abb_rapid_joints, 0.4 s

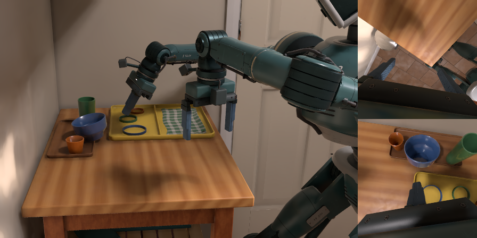R joints 77 68 -72 99 -110 72 19, 551 -375 854, 48 -1 -87, 20 -97 13, 0. L joints 108 19 -92 98 -73 91 4, 412 18 928, 0 -1 -100, -97 -26 0, 110. Torso joints 254. Base. Camera 747 960 1320, -25 -90 -34, -97 26 2
T_ROB_R: MoveAbsJ [76.6,67.5,-71.8,99.5,-110.0,72.2,19.1], vmax, fine, tool0;
T_ROB_R: g_MoveTo 0.0;
T_ROB_L: MoveAbsJ [107.8,18.9,-91.5,97.8,-72.7,91.4,3.8], vmax, fine, tool0;
T_ROB_L: g_MoveTo 110.0;
Set_torso [253.7];
Set_base [0.0,0.0,0.0];

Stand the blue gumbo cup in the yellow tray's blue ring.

T_ROB_R: MoveAbsJ [80.7,56.3,-71.3,84.1,-106.6,78.1,11.0], vmax, fine, tool0;
T_ROB_R: g_MoveTo 35.0;
Set_base [-0.1,0.0,0.0];
